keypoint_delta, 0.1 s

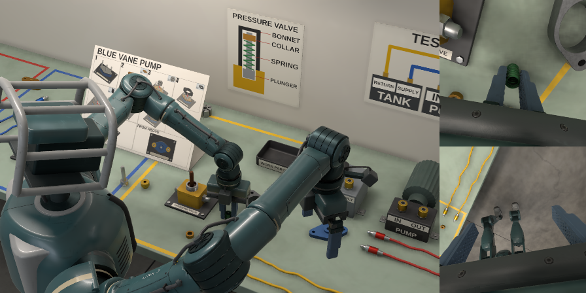R 182 961 966, 0 100 0, 29 0 -96, 110. L 7 1333 1406, 0 100 0, 96 0 -29, 19. Base. Camera 1363, -1 61 79, 100 1 0

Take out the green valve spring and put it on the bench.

R500500500 L499501501517500495484500504 B500500500
